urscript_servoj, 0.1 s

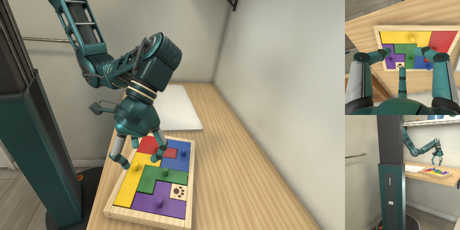R joints 63 25 96 -44 -112 -111, 208 -407 999, 1 0 -100, 89 46 0, 59, tips 0 -38 153, 33 19 153, -33 19 153. Torso joints 788. Base. Camera 142 -694 1319, 38 74 -56, 91 -41 9
servoj([1.1021, 0.4338, 1.6693, -0.7650, -1.9616, -1.9335])
rq_move(153)
set_thumb([0.000, -0.038, 0.153])
set_index([0.033, 0.019, 0.153])
set_middle([-0.033, 0.019, 0.153])
set_torso([0.788])
set_base([0.000, 0.000, 0.0000])

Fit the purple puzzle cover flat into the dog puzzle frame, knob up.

halt
